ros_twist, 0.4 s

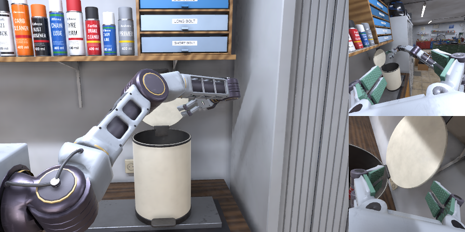R 753 -556 502, 71 62 -34, 70 -56 43, 106. L 330 99 731, 18 -98 -8, -95 -19 23, 112. Camera -425 -439 709, 98 -5 -22, -5 -100 -1

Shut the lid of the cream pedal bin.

right_twist: {linear: {x: -0.001, y: 0.001, z: 0.002}, angular: {x: -0.01, y: 0.00, z: 0.01}}
right_gripper: {position: 0.109}
left_twist: {linear: {x: -0.001, y: 0.002, z: 0.000}, angular: {x: 0.00, y: 0.00, z: 0.00}}
left_gripper: {position: 0.112}
